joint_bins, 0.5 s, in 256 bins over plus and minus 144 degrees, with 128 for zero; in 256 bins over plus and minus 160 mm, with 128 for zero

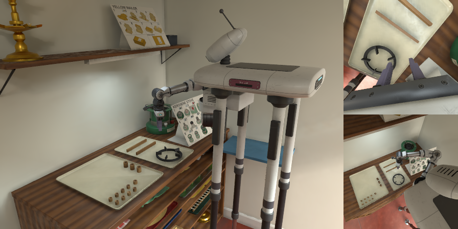R joints 64 109 -82 130 -71 84 17, 594 28 1015, 1 -1 -100, 76 -65 1, 44. Torso joints 663. Base. Camera -401 1225 1613, 57 -76 -31, -80 -59 -2

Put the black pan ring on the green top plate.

117 125 121 136 119 124 153 102 129 128 128 128
